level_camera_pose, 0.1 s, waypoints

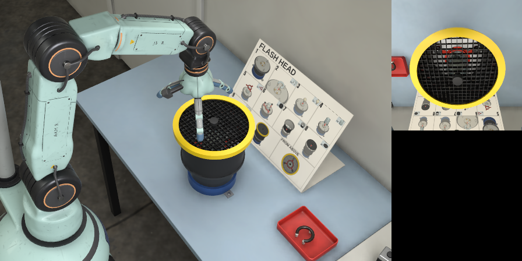R 2 1069 1014, 1 100 0, -8 0 100, 142, tips 0 -109 127, 95 55 129, -95 55 129. Base. Camera 1408, 0 75 66, 100 0 0
R501767504501600500492500600142t500500500i500500500m500500500 B500500500

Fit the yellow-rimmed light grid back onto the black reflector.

R490762496501600499491501600142t500499500i500499500m500500499
